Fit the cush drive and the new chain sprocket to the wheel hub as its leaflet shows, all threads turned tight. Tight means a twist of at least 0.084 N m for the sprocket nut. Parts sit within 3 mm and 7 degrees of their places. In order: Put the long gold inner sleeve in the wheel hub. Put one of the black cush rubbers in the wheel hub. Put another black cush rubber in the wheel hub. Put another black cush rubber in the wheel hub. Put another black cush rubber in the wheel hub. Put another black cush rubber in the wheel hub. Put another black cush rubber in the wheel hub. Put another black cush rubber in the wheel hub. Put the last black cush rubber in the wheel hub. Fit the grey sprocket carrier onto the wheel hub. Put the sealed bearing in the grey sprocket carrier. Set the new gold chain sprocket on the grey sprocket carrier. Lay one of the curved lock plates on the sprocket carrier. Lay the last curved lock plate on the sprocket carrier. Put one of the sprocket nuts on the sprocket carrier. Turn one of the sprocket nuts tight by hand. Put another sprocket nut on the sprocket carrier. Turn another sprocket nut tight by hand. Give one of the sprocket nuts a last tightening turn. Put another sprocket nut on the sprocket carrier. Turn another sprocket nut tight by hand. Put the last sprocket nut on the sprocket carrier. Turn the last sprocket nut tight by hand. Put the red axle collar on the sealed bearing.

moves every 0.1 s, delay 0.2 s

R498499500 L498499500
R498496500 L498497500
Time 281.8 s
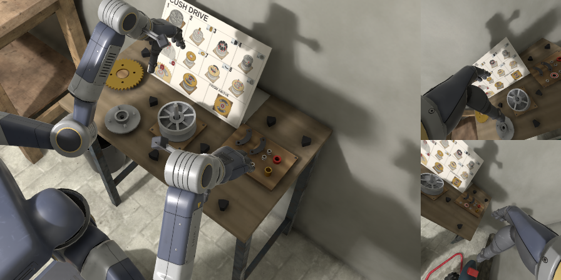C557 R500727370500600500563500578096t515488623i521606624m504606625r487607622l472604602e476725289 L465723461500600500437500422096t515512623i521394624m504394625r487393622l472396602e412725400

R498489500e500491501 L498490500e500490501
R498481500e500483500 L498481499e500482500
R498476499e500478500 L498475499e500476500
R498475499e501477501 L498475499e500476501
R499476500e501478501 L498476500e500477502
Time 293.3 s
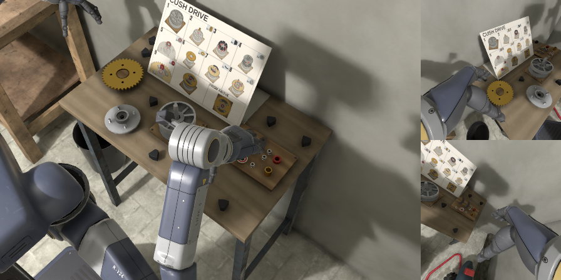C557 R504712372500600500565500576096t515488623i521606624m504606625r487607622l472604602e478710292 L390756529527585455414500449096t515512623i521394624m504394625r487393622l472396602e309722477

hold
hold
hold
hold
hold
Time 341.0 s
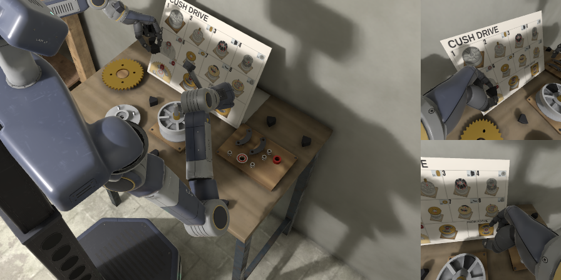C557 R499778471476585547591501542021t515521625i515572625m506544571r490539562l478540556e491768364 L448773521531585458420499441013t515472624i515433625m507455563r490458556l478458551e336730504

R547512499500513499500e506496503 L523496450500486500500e527529504
R547512499500513499500r500501501e507496506 L524497451500485500500e537543501
R547512499501513499500r500501501e508495508 L524497452500484499500e549542500
R546515499501513499500e507495509 L522504455501485499500e553537497
R542520499500512499500 L519518460501487500500e548535490
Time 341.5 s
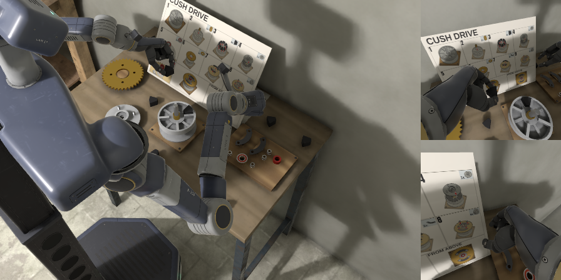C557 R526785471489585551598501520021t515521625i515573625m506543574r490539565l479539559e494766365 L461771494541585467438499422013t515472624i515433625m507455563r490457556l478458551e346739506

R532524499500509500500r500500501 L513529470500491500500e532530484
R517528500500505500500 L506534484500495500500e510520486
R505525500500503499500 L501530495e498511490
R499515500 L499519499e495505495
R498506499 L498508500
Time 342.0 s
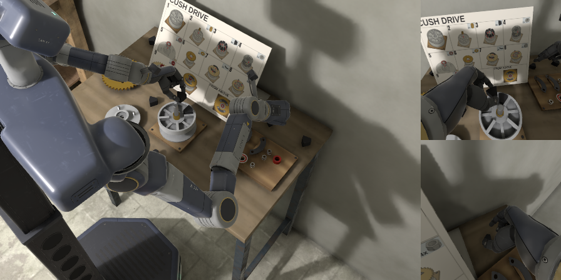C557 R546797471499585553600501501021t515521625i515573625m506543574r490540566l479539559e496765369 L470782476547585476455500411013t515472624i515433625m507455563r490457556l478458551e365756501

hold
hold
hold
hold
hold
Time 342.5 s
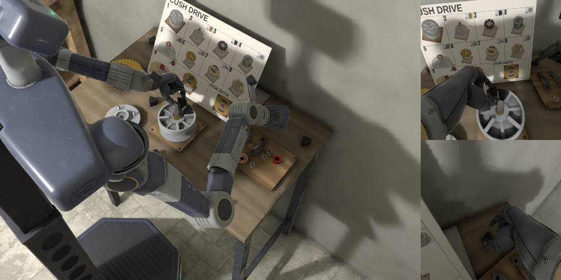C557 R546801471500585553600500500021t515521625i515573625m506543574r490540566l479539559e494766369 L470787476547585476455500411013t515472624i515433625m507455563r490457556l478458551e364757499

hold
L499500499
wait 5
R499499500
hold
R499499500
hold
hold
L499502499500499499500
L498505499500498498500
L498506500499498498500
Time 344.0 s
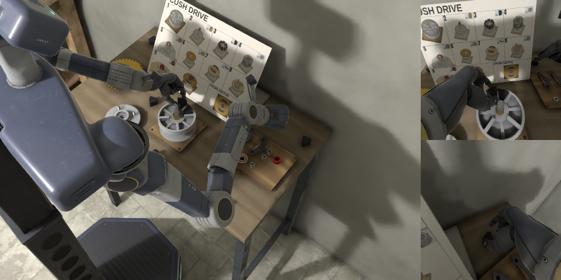C557 R546801471500585553600500500021t515521625i515573625m506543574r490540566l479539559e494766369 L470787476547585476455500411013t515472624i515433625m507455563r490457556l478458551e364757499

L498505501
L498504501
L498504500
L498505500
L499505499
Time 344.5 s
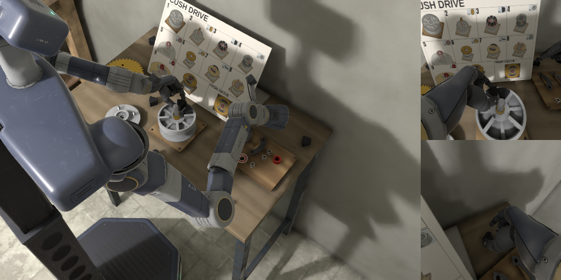C557 R546801471500585553600500500021t515521625i515573625m506543574r490540566l479539559e494766369 L469790476550584476457500410013t515472624i515433625m507455563r490457556l478458551e361758497

hold
hold
hold
Lt500495499i501505499
Lt500499500i500500501
Lt500501500i500498500
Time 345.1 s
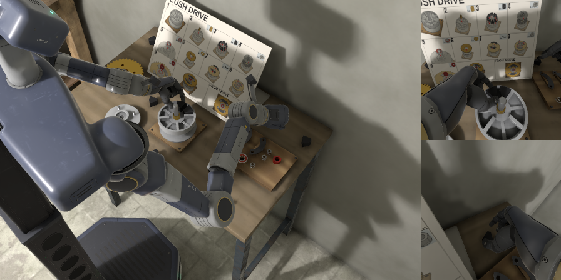C557 R546801471500585553600500500021t515521625i515573625m506543574r490540566l479539559e494766369 L469792477550584477457500410013t515472624i515433625m507455563r490457556l478458551e361759497

Lt500503500i500497500
Lt500503500i500496500
hold
Lt501503500i500499500
Lt501503500
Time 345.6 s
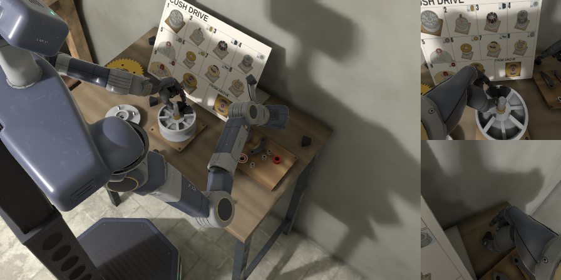C557 R546801471500585553600500500021t515521625i515573625m506543574r490540566l479539559e494766369 L469792477549584476457500410018t515474624i515429625m507455563r490457556l478458551e361759497

Lt501504500
hold
L499499499
L499499500t500505501
L499496500
L500492500
L500484500
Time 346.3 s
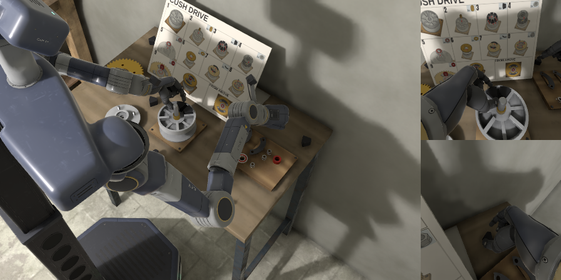C557 R546801471500585553600500500021t515521625i515573625m506543574r490540566l479539559e494766369 L469792477550584476457500410019t515476624i515429625m507455563r490457556l478458551e361759497

L499475500t500501500m500500502r500501501l500501501e508493509
L498465499t500499500m500501503r500501502e512491511
L498455497e518490512
L493461487501499500500m500501503r500501502l500500502e520495507
L484482470501497501500i500499500m500500505e518505497
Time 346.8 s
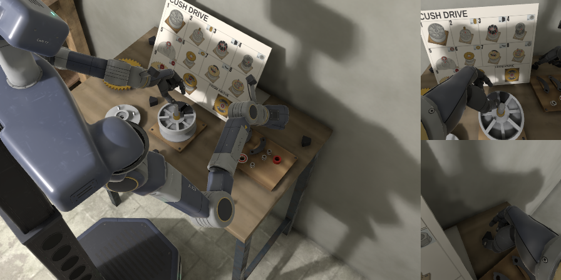C557 R546801471500585553600500500021t515521625i515573625m506543574r490540566l479539559e494766369 L469781477550584476457500410022t515479625i515429625m507456564r490458557l478459552e364756500

L478504459500496501500m500500506r500501506l501501505e514514488
L477519456500495500500m499500506l501501503e510518484
L477526457500496500500l500500503e509518483
L477528458500496501500r500500502l500500502e510517482
L478530459500496501500m500500501r500500502e512516482
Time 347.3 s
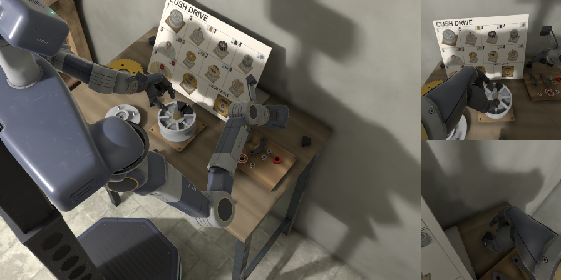C557 R546801471500585553600500500021t515521625i515573625m506543574r490540566l479539559e494766369 L461775462550584480462500407021t515478625i515428625m507457572r490460563l479460556e372760497

L479533461500496500500r500500502l500500502
L484535469
L491536482500499501500l501500501
L495530493l501501501
L498518498
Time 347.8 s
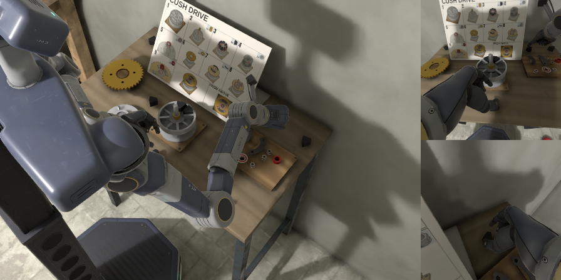C557 R546801471500585553600500500021t515521625i515573625m506543574r490540566l479539559e494766369 L450792441552584483469500405022t515478625i515428625m506457574r490460566l478460559e377768489

L499507500
L499502500
hold
hold
hold
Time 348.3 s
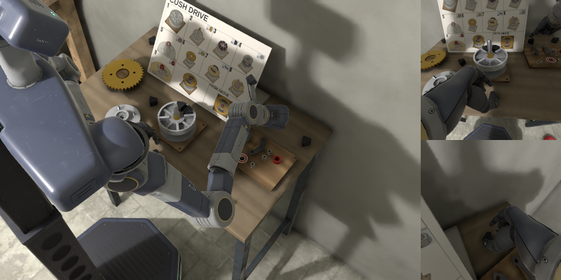C557 R546801471500585553600500500021t515521625i515573625m506543574r490540566l479539559e494766369 L449802440551585483469500405022t515478625i515428625m506457574r490460566l479461560e377768488

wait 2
L499506500
L499513499
L499514499
L499512499
L499507500
hold
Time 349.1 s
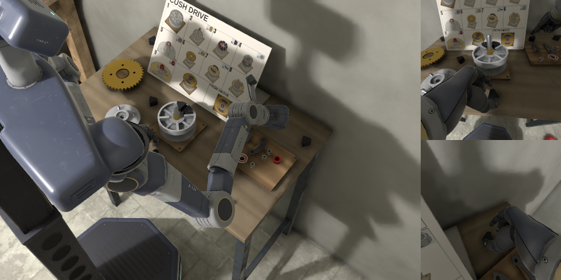C557 R546801471500585553600500500021t515521625i515573625m506543574r490540566l479539559e494766369 L449806439551585484469500405022t515478625i515428625m506457574r490460566l479461560e377768489

hold
Lt500495500i500504500
Lt500494500i500505500
Lt500494500i500505500
Lt500495500i500505500
Lt500499500i500501500
